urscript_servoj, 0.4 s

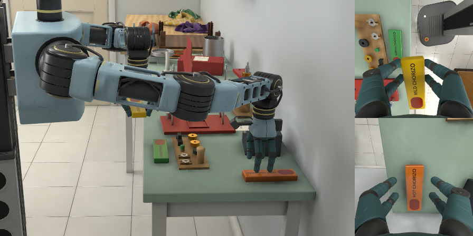R joints 79 18 -86 56 81 -84 -43, 593 -133 56, 0 0 -100, 16 99 0, 66, tips 18 -41 131, 19 41 131, -19 41 131, -19 -41 131. L joints 71 46 -73 140 83 -102 82, 297 115 141, 0 0 -100, -99 17 0, 40, tips 19 26 131, 19 -30 131, -19 -27 131, -19 29 131. Torso joints 656. Base. Camera 36 -1274 644, 25 90 -35, 97 -26 2
servoj([1.3727, 0.3179, -1.5042, 0.9732, 1.4077, -1.4658, -0.7521]) # right
rq_move(104) # right
set_thumb([0.018, -0.041, 0.131]) # right
set_index([0.019, 0.041, 0.131]) # right
set_middle([-0.019, 0.041, 0.131]) # right
set_ring([-0.019, -0.041, 0.131]) # right
servoj([1.2352, 0.7980, -1.2796, 2.4401, 1.4486, -1.7797, 1.4231]) # left
rq_move(165) # left
set_thumb([0.019, 0.026, 0.131]) # left
set_index([0.019, -0.030, 0.131]) # left
set_middle([-0.019, -0.027, 0.131]) # left
set_ring([-0.019, 0.029, 0.131]) # left
set_torso([0.656])
set_base([0.000, 0.000, 0.0000])

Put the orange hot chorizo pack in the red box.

servoj([1.3430, 0.3061, -1.5108, 0.9477, 1.3944, -1.4344, -0.7623]) # right
rq_move(125) # right
set_thumb([0.018, -0.036, 0.131]) # right
set_index([0.019, 0.036, 0.131]) # right
set_middle([-0.019, 0.036, 0.131]) # right
set_ring([-0.019, -0.036, 0.131]) # right
servoj([1.2368, 0.7949, -1.2798, 2.4379, 1.4496, -1.7819, 1.4237]) # left
rq_move(199) # left
set_thumb([0.019, 0.016, 0.129]) # left
set_index([0.019, -0.016, 0.128]) # left
set_middle([-0.019, -0.013, 0.128]) # left
set_ring([-0.019, 0.016, 0.128]) # left
